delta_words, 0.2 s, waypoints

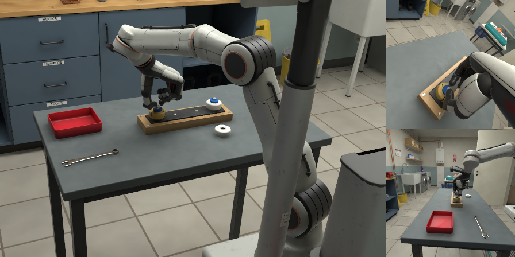R -71 717 1422, -1 100 0, 71 0 71, 1, tips 24 50 155, 26 84 156, 9 61 105, -14 57 93, -30 55 85. Camera 791, 3 49 87, 100 -6 0

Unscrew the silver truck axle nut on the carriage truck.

R left 1 down 1 near 1 cw 18 tipright 1 close 1t500501500i500495500m500501500r500500500l500500500
